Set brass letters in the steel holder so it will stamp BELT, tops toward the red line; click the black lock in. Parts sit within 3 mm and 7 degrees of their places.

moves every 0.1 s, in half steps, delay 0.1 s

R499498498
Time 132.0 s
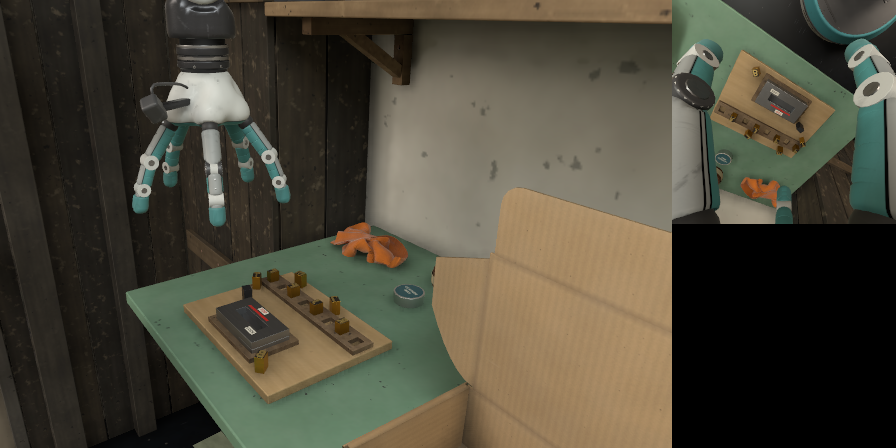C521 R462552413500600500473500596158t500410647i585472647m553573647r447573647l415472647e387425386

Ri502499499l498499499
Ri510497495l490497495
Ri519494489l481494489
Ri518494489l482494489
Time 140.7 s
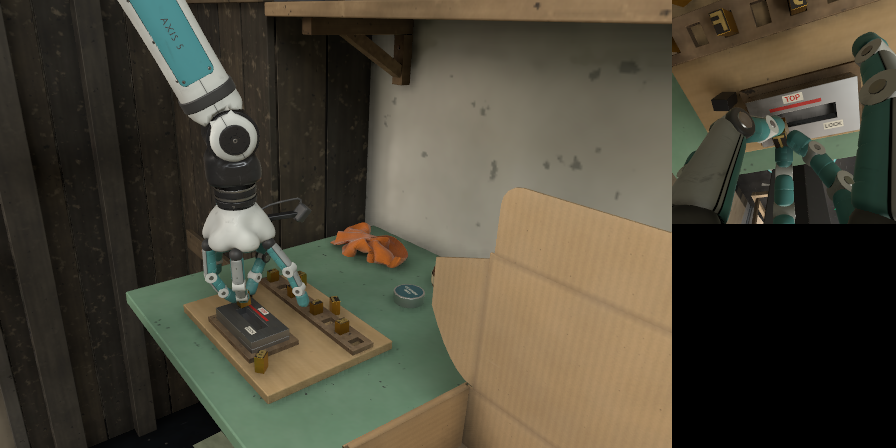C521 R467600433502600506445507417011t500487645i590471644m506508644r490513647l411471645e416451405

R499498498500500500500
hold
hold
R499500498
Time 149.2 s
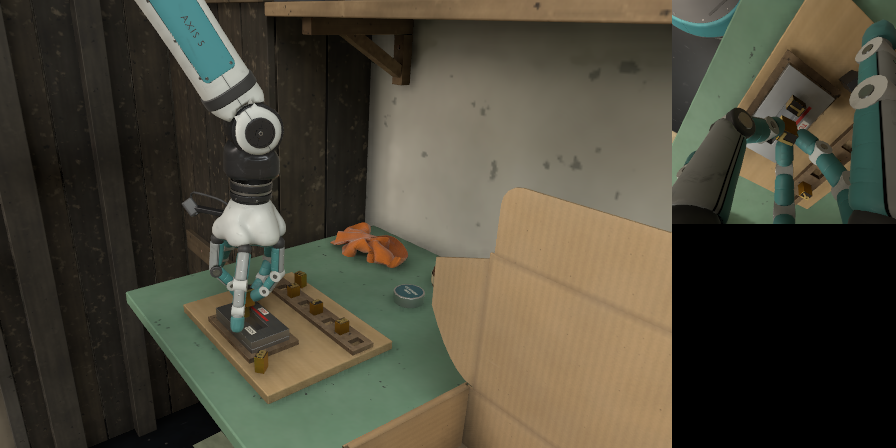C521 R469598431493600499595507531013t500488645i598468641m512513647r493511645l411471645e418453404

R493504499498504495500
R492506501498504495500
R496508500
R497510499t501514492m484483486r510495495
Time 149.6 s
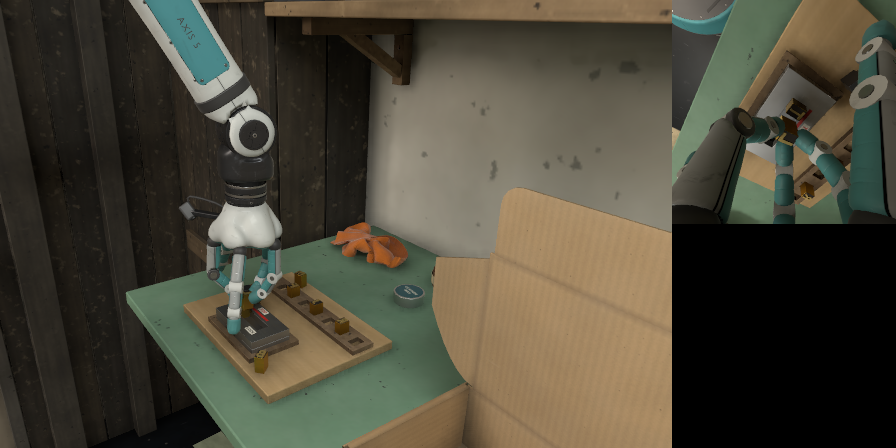C521 R468599431496600498596504529012t500488645i598468641m512513647r493511645l411471645e417453405

R499508498
R499508498t501514492m484483485
R500506500t501514491m483483485r510495494
R501504502t501514492
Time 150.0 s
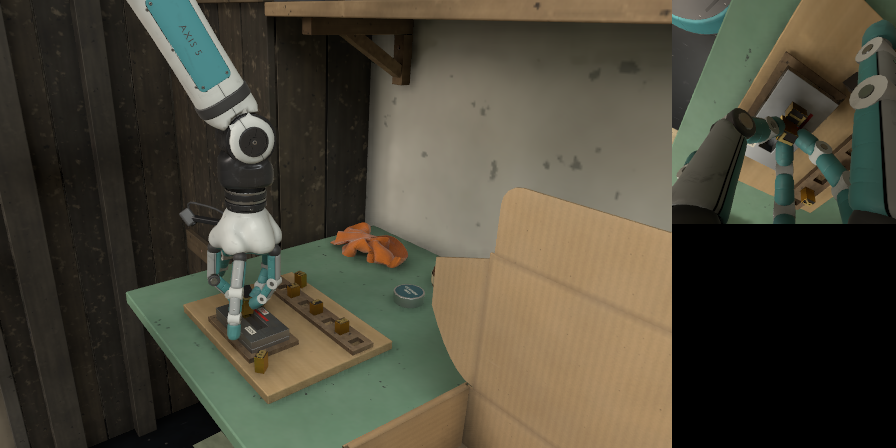C521 R468602431496600498596504529012t500488645i598468641m512513647r493511645l411471645e418455406

R503502501t501514492
R499502498503500497500t502513491m483482484r510496494
R494504496510500487500t502514491m483482484
R492506497511500484500t502512493m484483486r508498496
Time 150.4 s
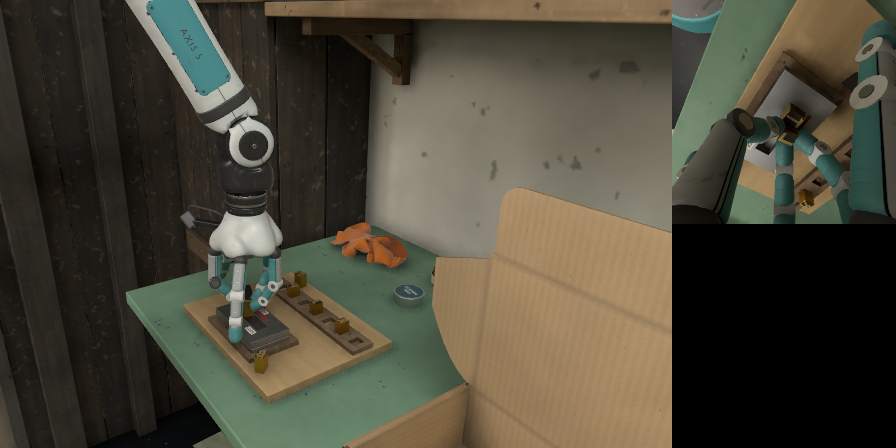C521 R468603431498600499596502529012t500487645i598468641m511513647r493511645l411471645e419455406

R493506499505500491500t502508496i501500499m485485488r506500498
R496506502498500496500t502508496m485485487
R498504501495500498500t502508495
R498502501t501505498i502499499m492491494r504500499
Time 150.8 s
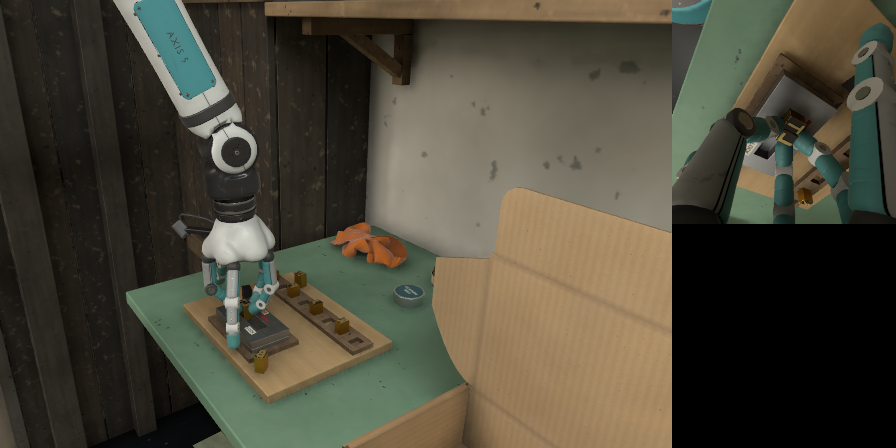C521 R467604432505600502596495529013t500487646i596469643m510514647r492511645l411471645e418454406

Rt500501500m500499500r501500500
Rt500499500m501500500r500501500
Rm501500500
Rt500499499m501500499r500501499
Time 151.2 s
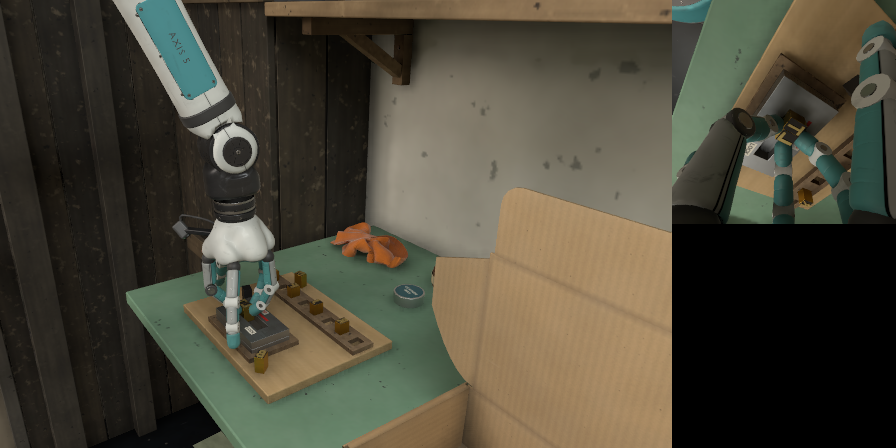C521 R467605432505600500596495529016t500486646i598468641m511515647r491511645l411471645e418454407

Rm501501499r500502499
Rt500496500m503503500r498505500
Rt500492500i507498495m503504500r496507501l489496494
Rt500491500i508498494m502503500l484495491
